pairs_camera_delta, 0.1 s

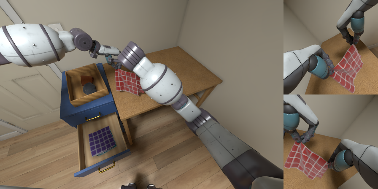R -17 -126 653, 3 53 85, 30 -82 49, 0, tips 19 53 153, 25 68 156, 6 60 154. L -164 -185 704, 8 55 83, -76 57 -31, 0, tips 22 -53 151, 30 -69 154, 6 -66 153. Base. Head 3 52. Camera 1494, 0 -62 -78

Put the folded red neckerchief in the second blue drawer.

R: position x=-11 y=+15 z=-12 rotation rx=+0.4 ry=-1.9 rz=-2.3 thumb thumb_x=+6 thumb_y=+27 thumb_z=-11 index index_x=+3 index_y=-22 index_z=-9 middle middle_x=+1 middle_y=-8 middle_z=-4 | L: position x=-15 y=+21 z=-17 rotation rx=+0.0 ry=-1.3 rz=-3.2 thumb thumb_x=+3 thumb_y=-19 thumb_z=-8 index index_x=-1 index_y=+15 index_z=-7 middle middle_x=+0 middle_y=+4 middle_z=-2 | base forward=+0 left=+0 turn_left=+0.0
